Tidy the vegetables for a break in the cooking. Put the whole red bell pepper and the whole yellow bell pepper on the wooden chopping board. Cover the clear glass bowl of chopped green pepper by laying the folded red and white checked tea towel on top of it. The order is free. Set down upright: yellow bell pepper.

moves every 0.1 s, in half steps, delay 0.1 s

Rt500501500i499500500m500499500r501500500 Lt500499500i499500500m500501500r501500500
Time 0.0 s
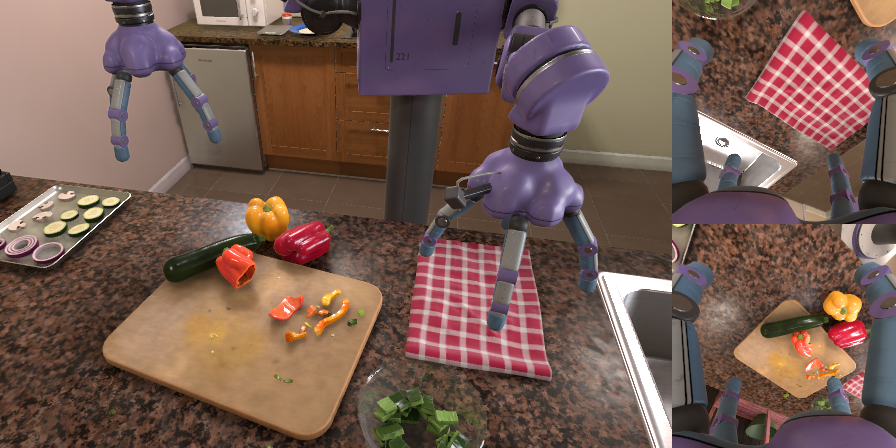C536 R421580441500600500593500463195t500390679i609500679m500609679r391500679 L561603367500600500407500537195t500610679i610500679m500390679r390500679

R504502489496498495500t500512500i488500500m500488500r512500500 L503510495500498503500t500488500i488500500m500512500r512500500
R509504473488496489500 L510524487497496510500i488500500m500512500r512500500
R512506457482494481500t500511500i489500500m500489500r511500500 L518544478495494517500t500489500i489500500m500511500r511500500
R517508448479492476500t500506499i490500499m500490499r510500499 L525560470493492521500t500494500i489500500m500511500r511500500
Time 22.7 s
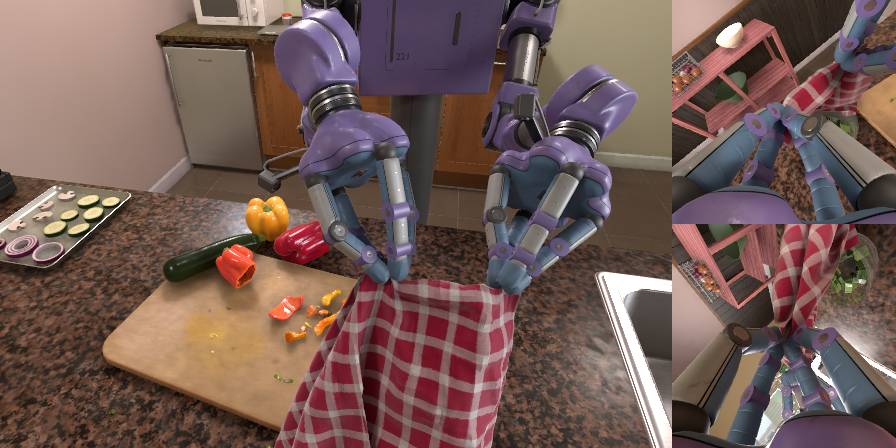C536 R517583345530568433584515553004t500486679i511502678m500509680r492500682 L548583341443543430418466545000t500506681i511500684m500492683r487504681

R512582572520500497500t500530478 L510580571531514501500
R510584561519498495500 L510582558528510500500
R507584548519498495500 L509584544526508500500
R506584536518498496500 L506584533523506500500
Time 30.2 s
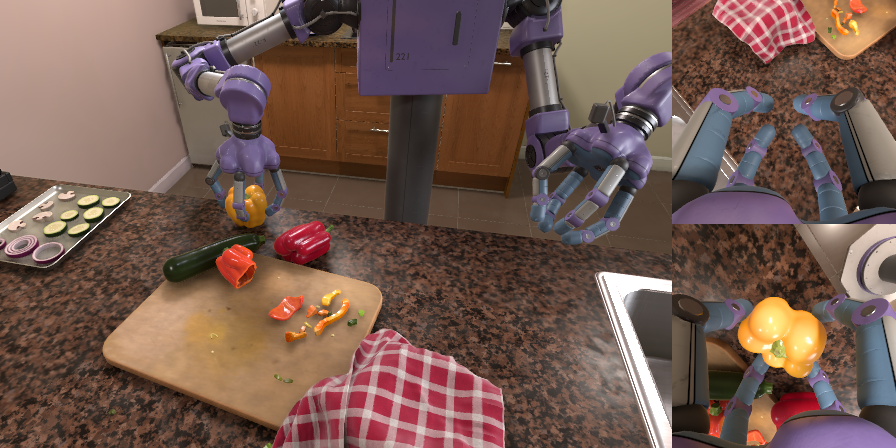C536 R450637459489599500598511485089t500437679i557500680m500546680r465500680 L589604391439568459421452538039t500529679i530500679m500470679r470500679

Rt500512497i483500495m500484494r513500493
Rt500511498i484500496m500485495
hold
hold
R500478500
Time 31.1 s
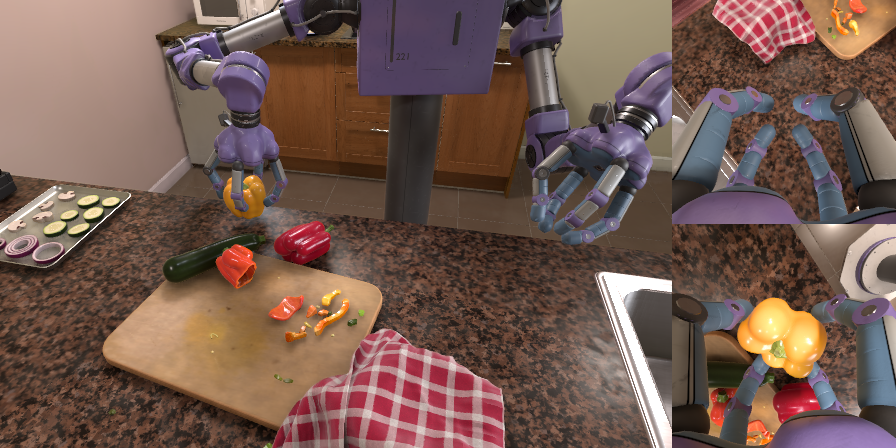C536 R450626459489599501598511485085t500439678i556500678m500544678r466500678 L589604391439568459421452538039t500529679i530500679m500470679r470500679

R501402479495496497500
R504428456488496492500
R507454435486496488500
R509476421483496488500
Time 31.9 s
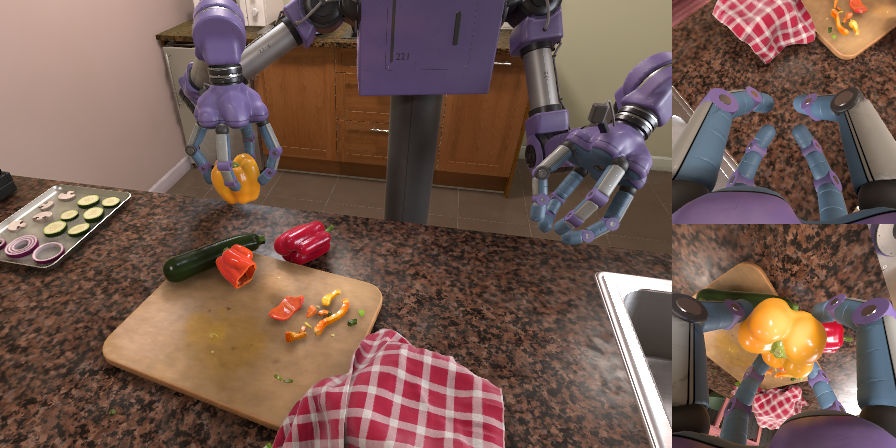C536 R454606433503598480599495491085t500439678i556500678m500544678r466500678 L589604391439568458421452538039t500529679i530500679m500470679r470500679

R518502394480496498500
R516500395483496501500
R518500394487496503500
R519502393489496506500
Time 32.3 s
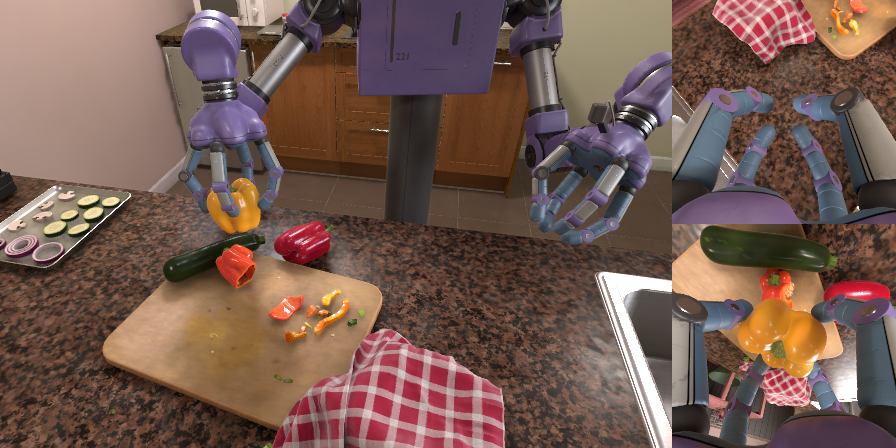C536 R457607410507595469599491495085t500439678i556500678m500544678r466500678 L589604391439568458421452538039t500529679i530500679m500470679r470500679

R519502393495498509500
R518500394503500513500
R517500397510500515500
R518500404515500516500
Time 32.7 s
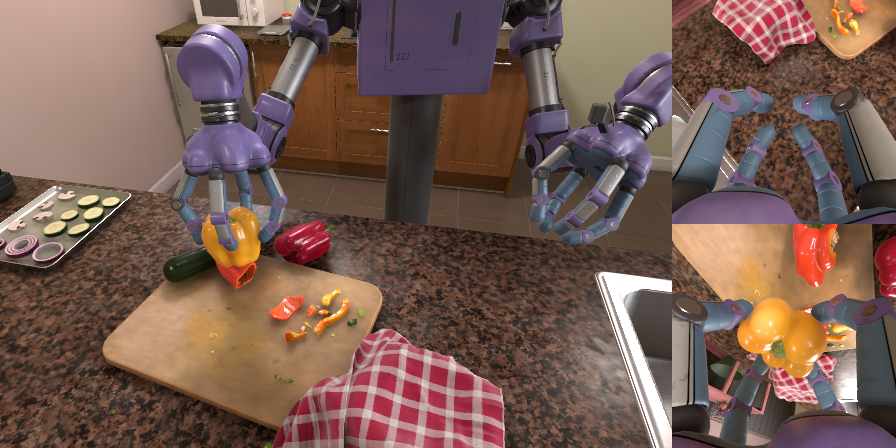C536 R460607385501596471600499497085t500439678i556500678m500544678r466500678 L589604391439568458421452538039t500529679i530500679m500470679r470500679

R515500416518500513500
R515500426519500511500
R513508436517502509500
R511522443515502509500
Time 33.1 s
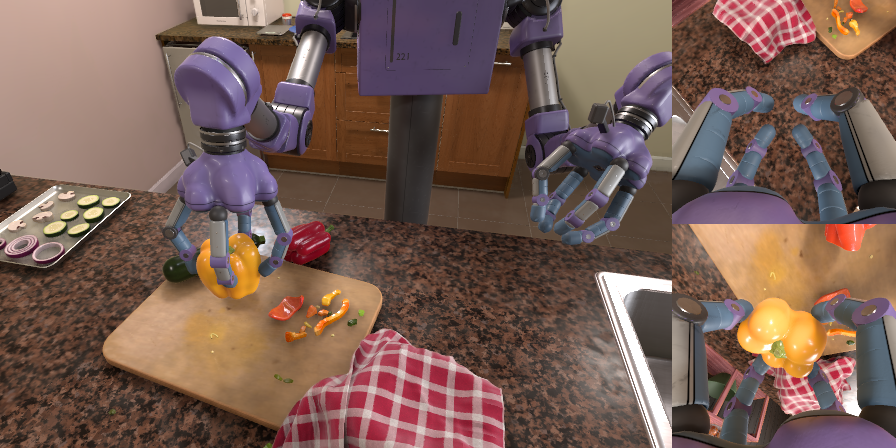C536 R463608370495599485600505498085t500439678i556500678m500544678r466500678 L589604391439568458421452538039t500529679i530500679m500470679r470500679

R508540453511500507500
R506556462509500505500
R503576478509500505500
R501584489508500504500
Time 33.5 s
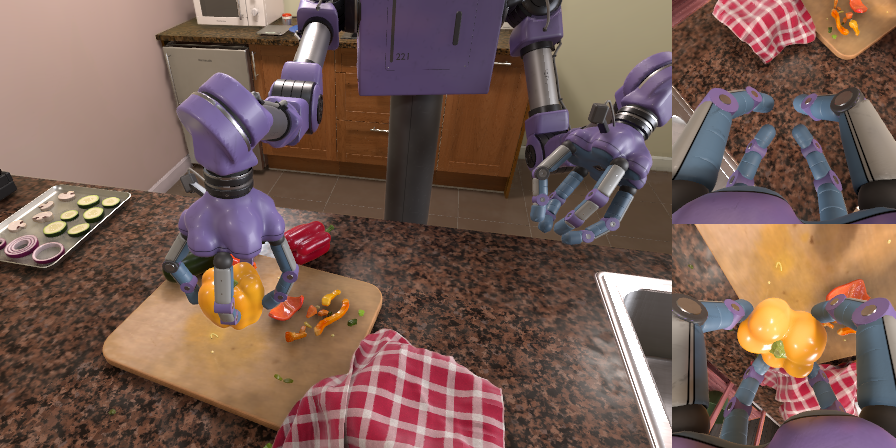C536 R464617362491599495600509498085t500439678i556500678m500544678r466500678 L589604391439568458421452538039t500529679i530500679m500470679r470500679

R500574497504500502500
R500552500
R500536500
R500524497500500500500
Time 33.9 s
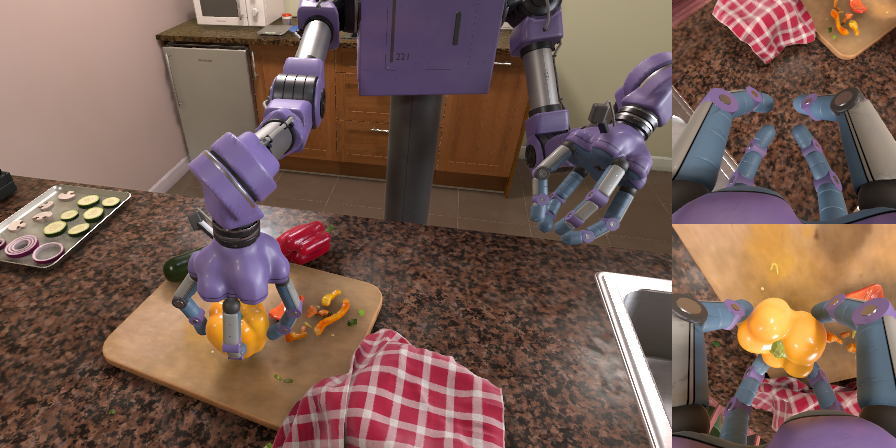C536 R464631361490599499599510498085t500439678i556500678m500544678r466500678 L589604391439568459421452538039t500529679i530500679m500470679r470500679

hold
R500502500
hold
hold
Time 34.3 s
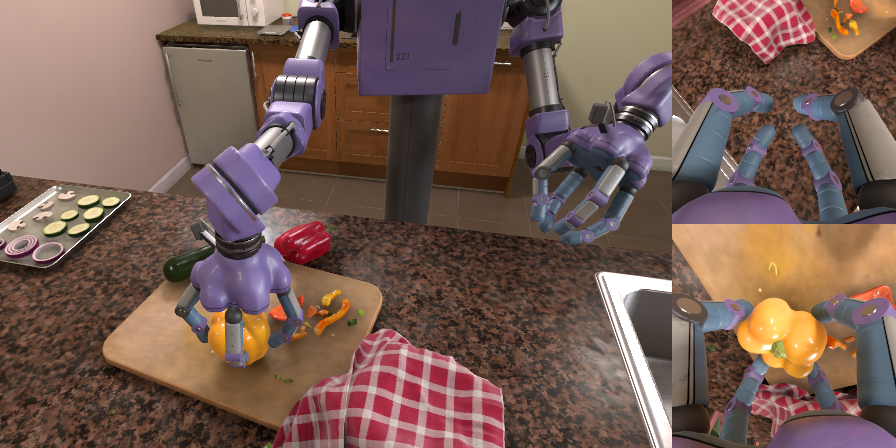C536 R464633361490600499600510498085t500439678i556500678m500544678r466500678 L589604391439568459421452538039t500529679i530500679m500470679r470500679

R500500500
R500502500t500507499i489501498m502490497r509499497
Rt500502500i496500499m501496499r503500499
Rt500499500i501500500m500501500r499500500
Rt500497500i503500500m500503500r497500500
Rt500495500i505500500m500505500r495500500
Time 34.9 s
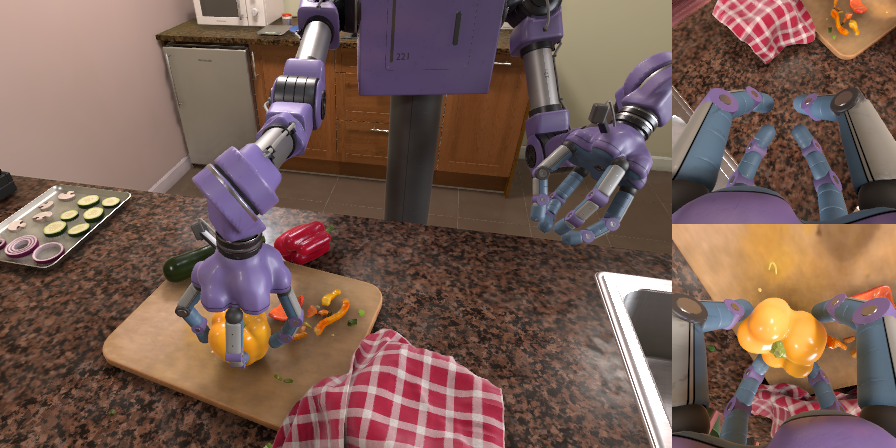C536 R464633361490599499599510498088t500438679i557500679m500546679r464500678 L589604391439568459421452538039t500529679i530500679m500470679r470500679

Rt500492500i508500500m500517500r478500500
Rt500495500i505500500r475500500
Rt500501500i501500500m500511500
R500498500t500499500i505500500m500510500r484500500
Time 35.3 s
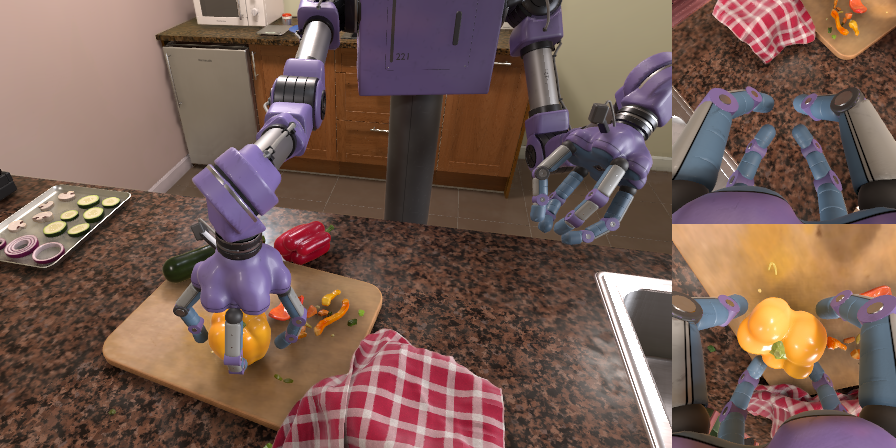C536 R464633361490599499599510498110t500431678i563500679m500560679r445500678 L589604391439568459421452538039t500529679i530500679m500470679r470500679

R500480500t500501500
R501458502497500500500
R503430500493502498500
R505416503491502495500t500496500i505500500m500505500r495500500
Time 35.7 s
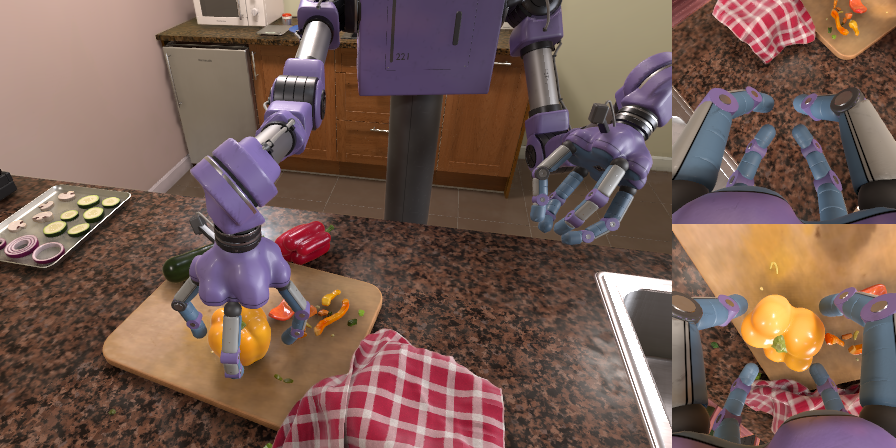C536 R465627361490599497600510498116t500432679i567500679m500567679r433500678 L589604391439568459421452538039t500529679i530500679m500470679r470500679

R508418517487504493500
R509434534487504493500
R509462547487504493500
R511486555487506490500
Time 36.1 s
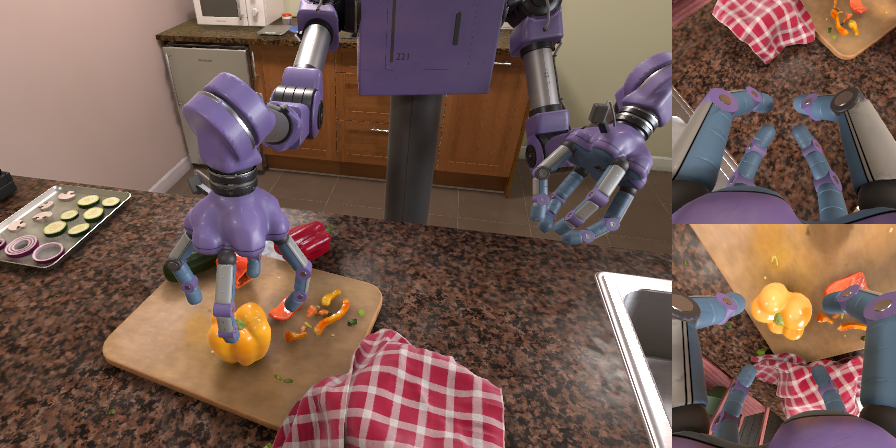C536 R466611365494599487600505494123t500428679i571500679m500571679r429500678 L589604391439568459421452538039t500529679i530500679m500470679r470500679

R513504564487506487500
R513510571486506486500
R515512580485508484500
R517514589485510484500 L500500500500500500500
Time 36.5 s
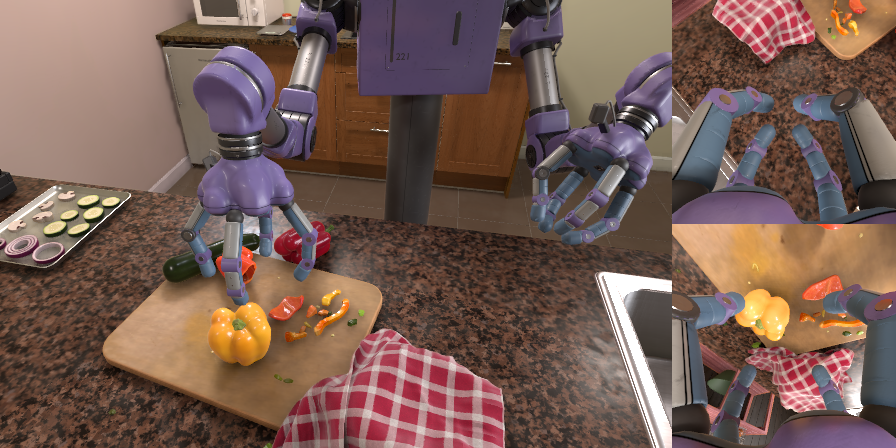C536 R469611379501597475599496490124t500428679i572500679m500571679r429500678 L589604391439568459421452538039t500529679i530500679m500470679r470500679

R519514598489512483500
R520516602493512482500
R520516602498512484500
R521516601502512486500
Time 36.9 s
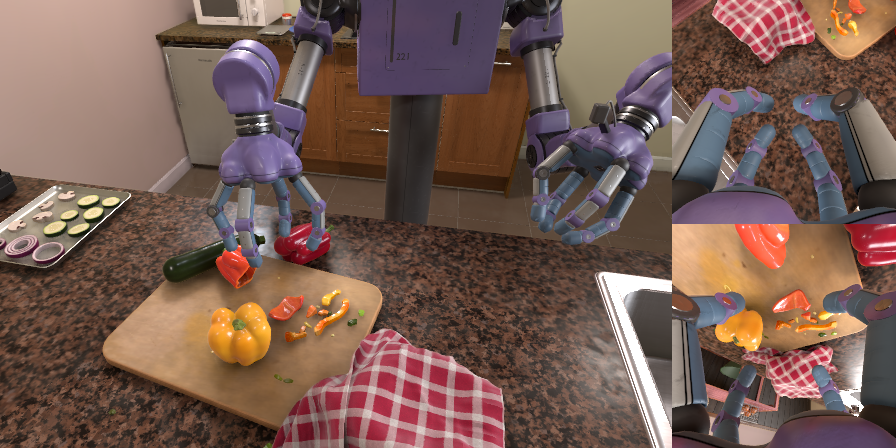C536 R474613399509593465597484482124t500428679i572500679m500572679r429500678 L589604391439567459421452538039t500529679i530500679m500470679r470500679

R523516602506512488500
R521520601508512491500
R519526595511512494500
R517530586512510496500
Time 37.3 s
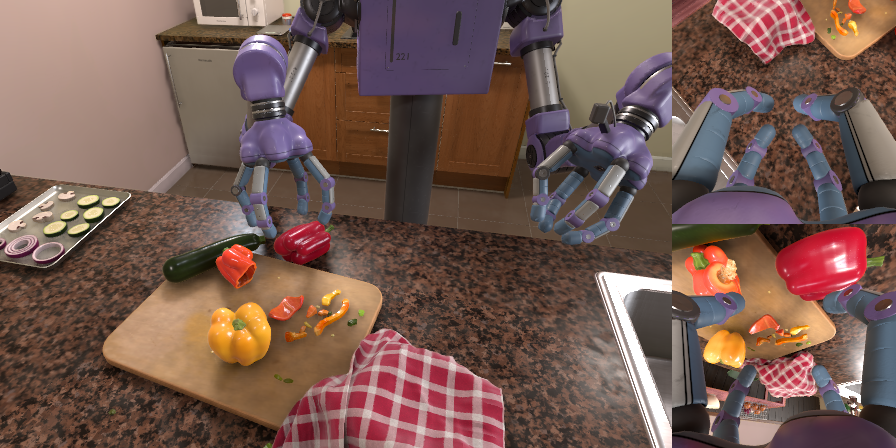C536 R478616421511593465594478472124t500428679i572500679m500572679r429500678 L589604391439567459421452538039t500529679i530500679m500470679r470500679

R511528565510508497500
R506522543508506497500
R503514523506502498500
hold
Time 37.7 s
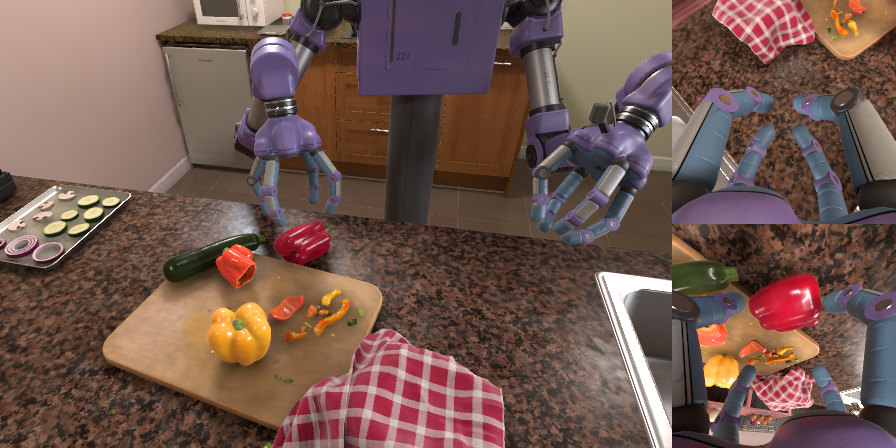C536 R481621433511594469591478466124t500428679i572500679m500572679r429500678 L590604391439567459421452538039t500529679i530500679m500470679r470500679

hold
R499500498502500499500
R500502500t500499500i501500500m500501500r498500500
R500518500
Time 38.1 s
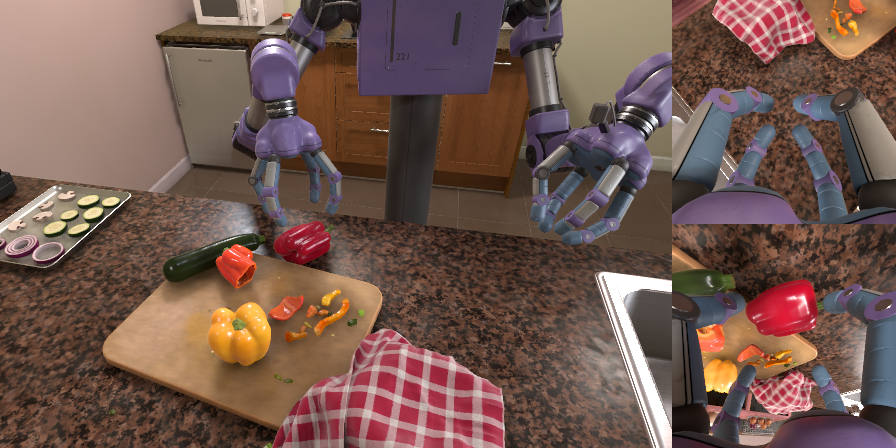C536 R481622434512595470591478466124t500428679i572500679m500572679r429500678 L589604391439568459421452538039t500529679i530500679m500470679r470500679

R501536502503502500500
R502552499506504501500
R505564496
R507564492503502500500
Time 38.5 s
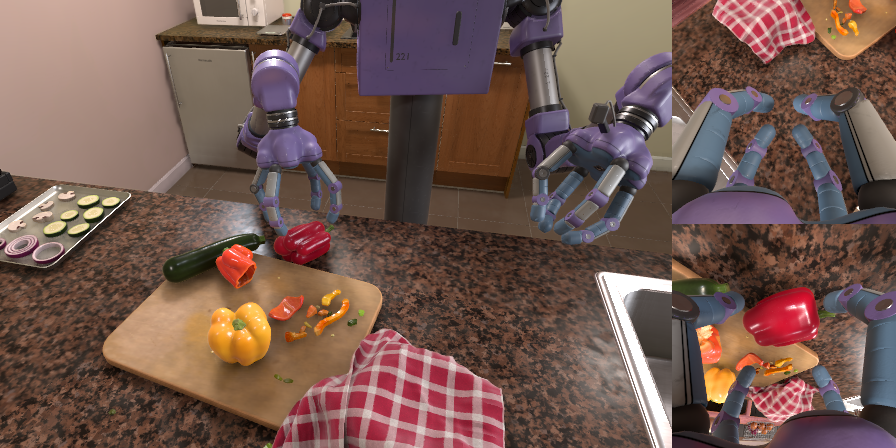C536 R481630434511596473591479464125t500427679i572500679m500572679r427500678 L590604391439568459421452538039t500529679i530500679m500470679r470500679

R505558491503502500500t500506500i494500500m500494500r506500500
R506546488t500512500i488500500m500488500r512500500
R504534492t500512500i488500500m500488500r512500500
R502518496t500512500i488500500m500488500r512500500
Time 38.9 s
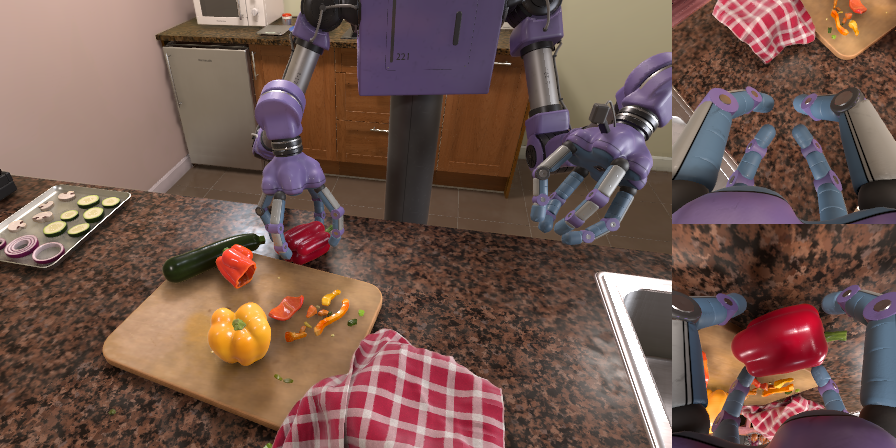C536 R482642432511596474591480463111t500435679i565500679m500565679r434500679 L589604391439568459421452538039t500529679i530500679m500470679r470500679

Rt500511500i488500500m500488500r512500500
Rt500511500i488500500m500488500r512500500
R500498500501500502500t500512500i502500500m501500500r512500500
Rt500511500r499500500
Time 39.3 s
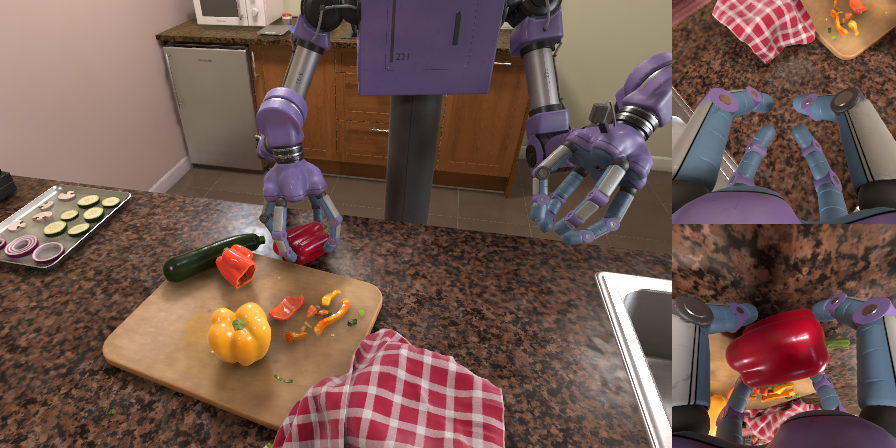C536 R483643431511596474591480463086t500449679i555499679m498554679r447500679 L589604391439568459421452538039t500529679i530500679m500470679r470500679

Rt500511500
Rt500500499i495501499m500494499r503499499
Rt500501498i488500498m499486497r511499498
Rt500504497i483500497m499479495r517500496
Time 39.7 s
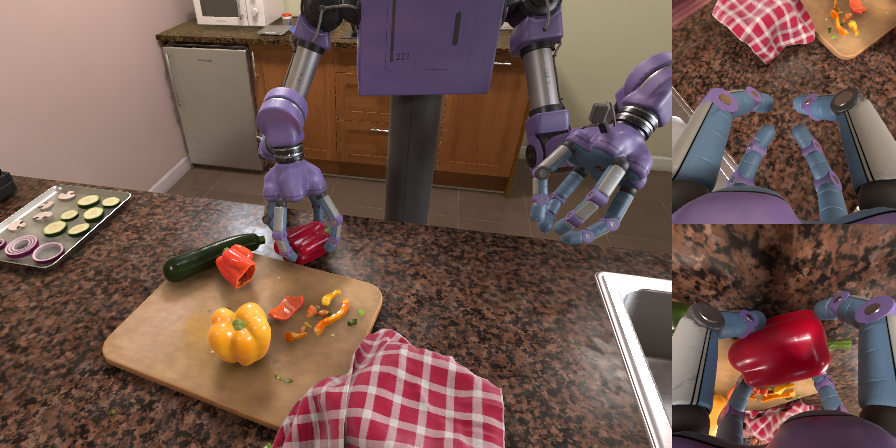C536 R483643431510596475591481463082t500456679i558500679m500557679r448500679 L589604391439568459421452538039t500529679i530500679m500470679r470500679

Rt500509497i483501496m500481495r516501496
Rm500485496r515502496
Ri485503496m500487497
R500496500
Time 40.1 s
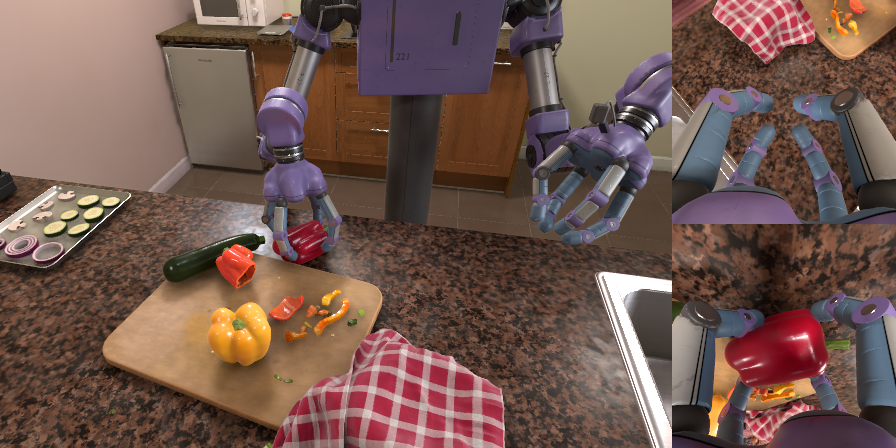C536 R483643431510596475591481463076t500455678i556498678m499551678r451499678 L589604391439568459421452538039t500529679i530500679m500470679r470500679

R500478500499500498500
R500452500498500497500i485502497
R498422501495498497500
R497402500493498495500
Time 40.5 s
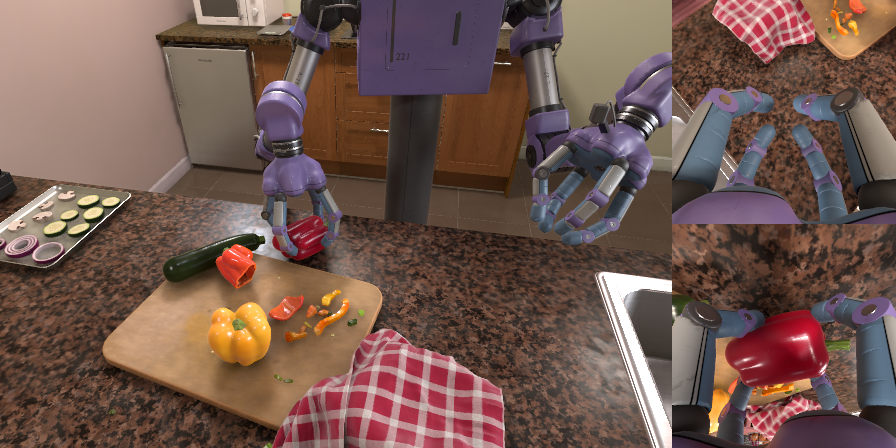C536 R483636431512596473590479463075t500456678i555499678m499551678r451500678 L589604391439568459421452538039t500529679i530500679m500470679r470500679

R487394490493498495500
R474400474495496494500
R454428452498496497500
R436458433501496502500
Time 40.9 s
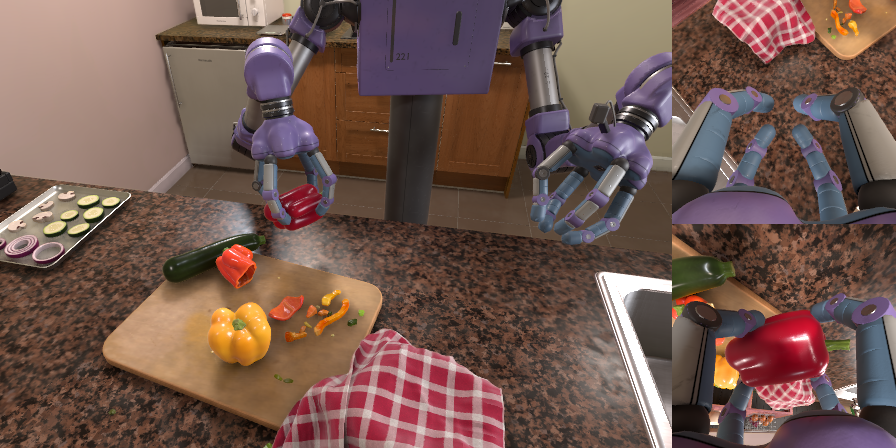C536 R477614426515594469590474466075t500456678i555499678m499551678r451500678 L589604391439568459421452538039t500529679i530500679m500470679r470500679

R426482420502496503500
R424494417504496505500
R424500417502496506500
R426502416502496506500
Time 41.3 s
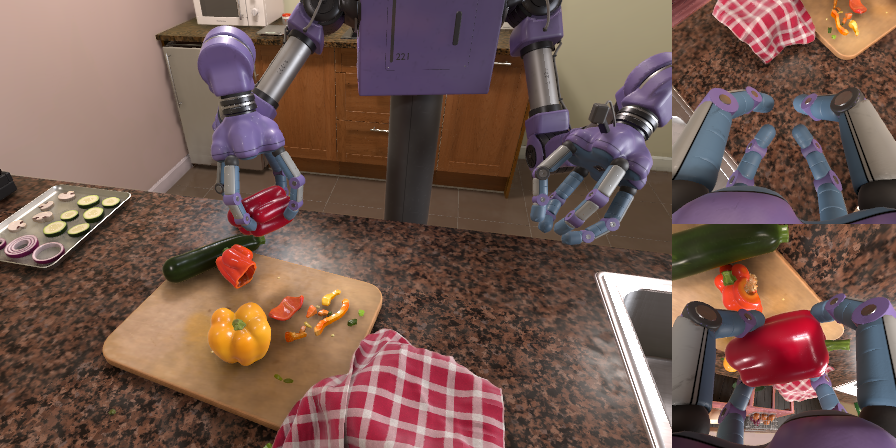C536 R463612411515595473592477468075t500456678i555499678m499551678r451500678 L589604391439568459421452538039t500529679i530500679m500470679r470500679

R424502417501496504500
R422502419499496506500m502488497
R424502417498496504500
R425508419498496504500
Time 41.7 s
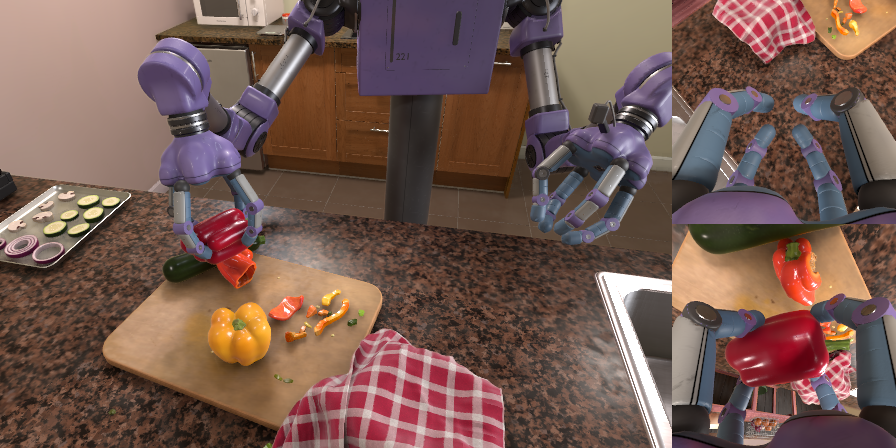C536 R447612394514596476594479472075t500456678i555499678m499551678r451500678 L589604391439568459421452538039t500529679i530500679m500470679r470500679

R431532427
R444558440497498502500
R466584463
R486594486
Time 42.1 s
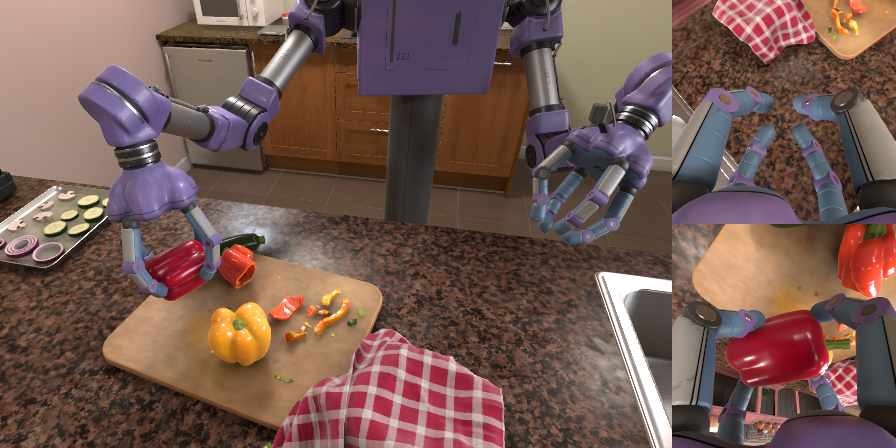C536 R434621379515596477594479474075t500456678i555499678m500551678r451500678 L589604391439568459421452538039t500529679i530500679m500470679r470500679

R496584498
R500560500498500504500
R501540502
R501526502498500501500
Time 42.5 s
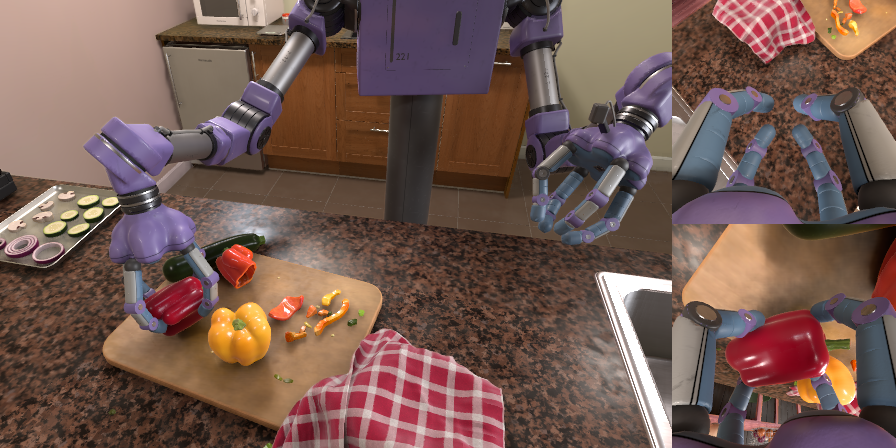C536 R433637378514596476595480475075t500456678i555499678m500551678r451500678 L590604391439568459421452538039t500529679i530500679m500470679r470500679

R500514500
hold
hold
Ri484503496m501489498r514500496
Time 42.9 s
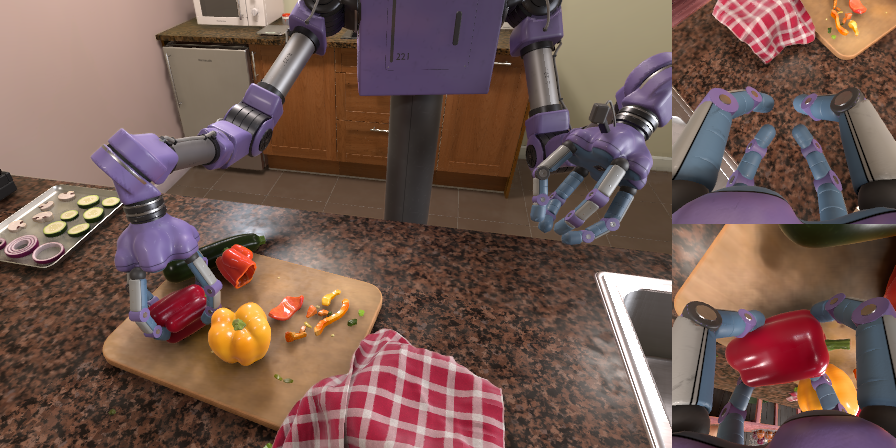C536 R433639378513596475595480475075t500456678i555499678m500551678r451500678 L589604391439568459421452538039t500529679i530500679m500470679r470500679

Rt500506498i488502497m500491498r511500497
Rt500502499i496501499m500497499r504500499
Rt500499500i501500500m500501500r499500500
Rt500497500i503500500m500503500r497500500
Rt500495500i505500500m500504500r495500500
Rt500487500i508501500m501507500r492500500
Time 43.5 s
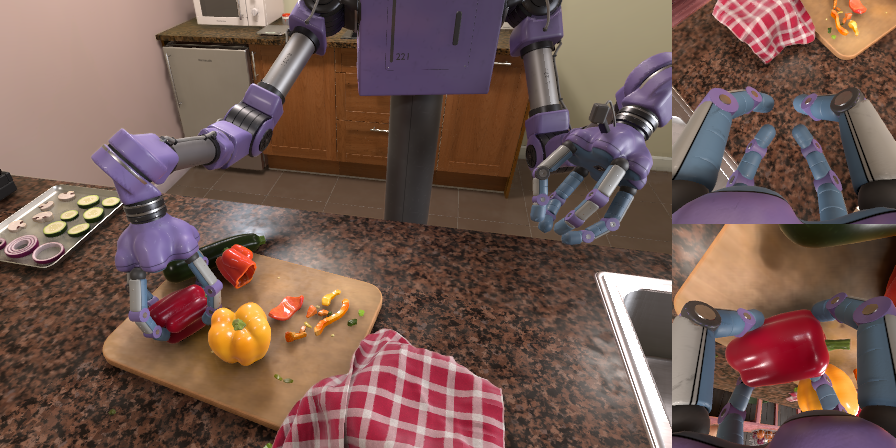C536 R433639378513596475595480475080t500454678i558499678m499554679r449500678 L589604391439568459421452538039t500529679i530500679m500470679r470500679

Rt500490500i506501500m501508500
R500500500i500501500m501507500r497500500
R500498500t500493500i502500500m500509500r494500500
R498482501t500483500i511500500m500516500r484500500
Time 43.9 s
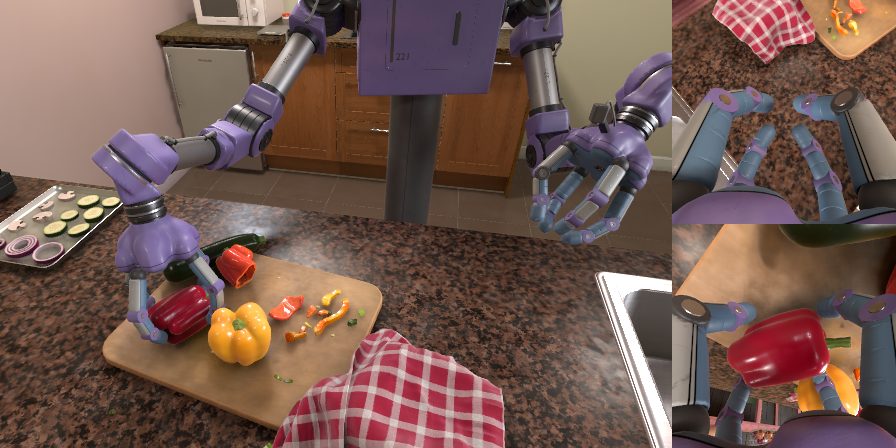C536 R433639378513596475595480475101t500442678i563500678m500563679r442500678 L589604391439568459421452538039t500529679i530500679m500470679r470500679

R497462505i511500500m500511500
R496438508
R495420509t500497500
R493408511
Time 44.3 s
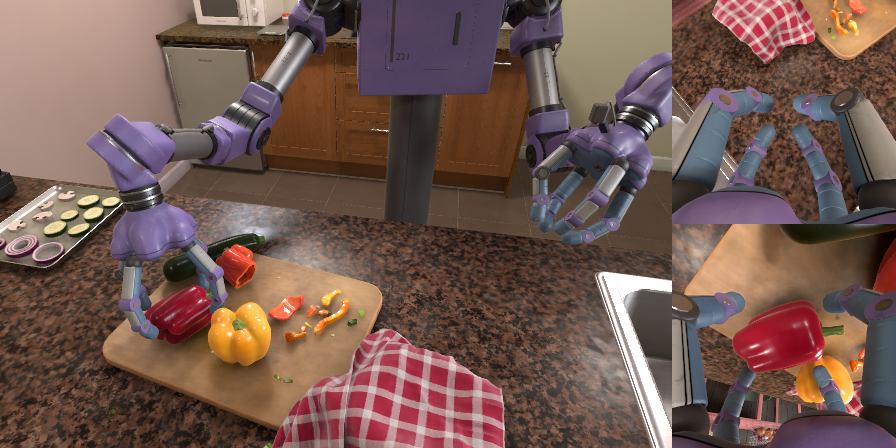C536 R432627380513596475595480475127t500427678i573500678m500574679r427500678 L589604391439568459421452538039t500529679i530500679m500470679r470500679

R493406513
R494410512
R495418509
R495436507
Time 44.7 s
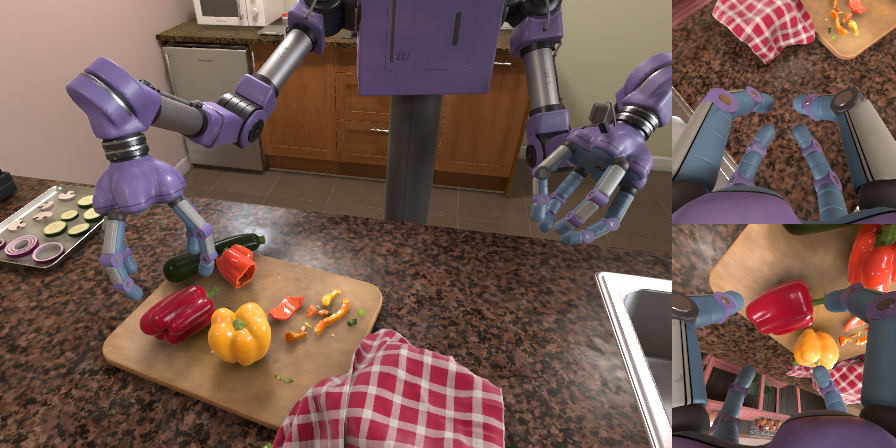C536 R431608382513596475595480475127t500427678i573500678m500574679r427500678 L590604391439568459421452538039t500529679i530500679m500470679r470500679

R497458505
R498480501
R500494500
hold
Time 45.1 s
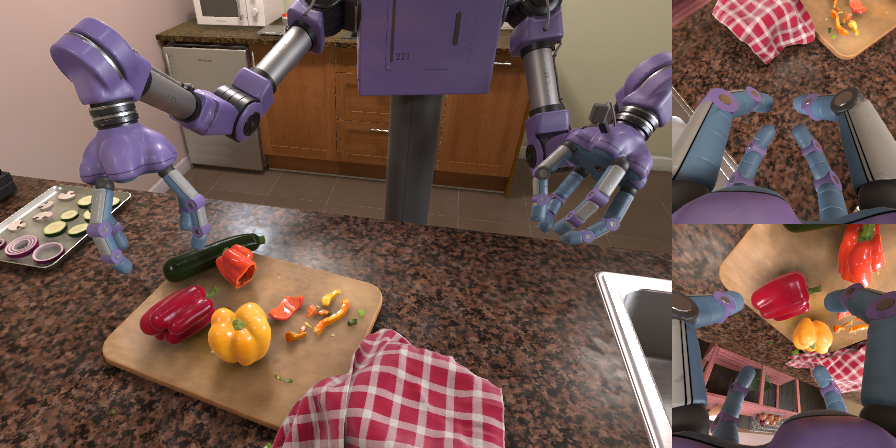C536 R430602383513596475595480475127t500427678i573500678m500574679r427500678 L589604391439568459421452538039t500529679i530500679m500470679r470500679

hold
hold
hold
hold
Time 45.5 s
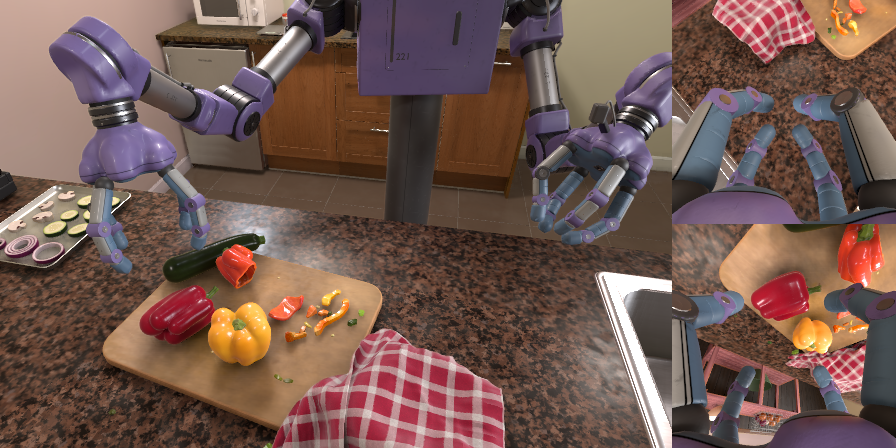C536 R430602383513596475595480475127t500427678i573500678m500574679r427500678 L589604391439568459421452538039t500529679i530500679m500470679r470500679

hold
hold
hold
hold
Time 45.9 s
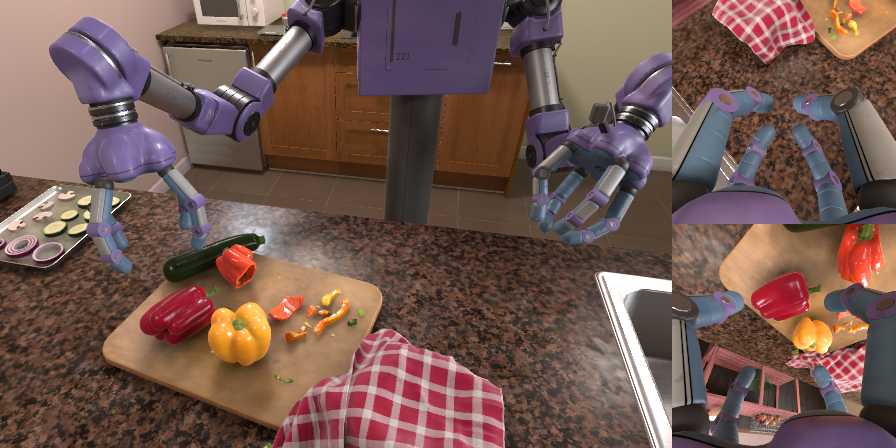C536 R430602383513596475595480475127t500427678i573500678m500574679r427500678 L589604391439568459421452538039t500529679i530500679m500470679r470500679

done
